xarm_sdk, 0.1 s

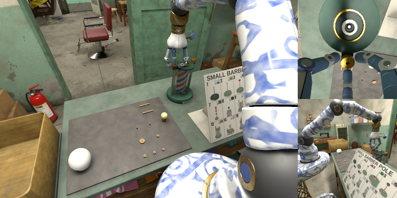R 564 -280 229, -1 0 -100, -82 57 1, 31, tips 0 -23 147, 20 12 147, -20 12 147. Base. Camera 103 212 589, 61 -44 -66, -59 -80 -1
arm.set_servo_cartesian([564.4, -280.1, 229.2, 179.5, -0.6, -124.9])
arm.set_gripper_position(184)
arm.move_thumb(0.0, -23.2, 146.9)
arm.move_index(20.2, 12.0, 146.5)
arm.move_middle(-20.0, 12.2, 146.9)
base.move(0.0, 0.0, 0.0)

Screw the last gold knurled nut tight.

arm.set_servo_cartesian([563.6, -280.5, 228.9, 179.5, -0.6, -126.9])
arm.set_gripper_position(161)
arm.move_thumb(0.0, -19.2, 146.9)
arm.move_index(18.2, 10.0, 146.5)
arm.move_middle(-17.0, 10.2, 146.9)
base.move(0.0, 0.1, 0.0)
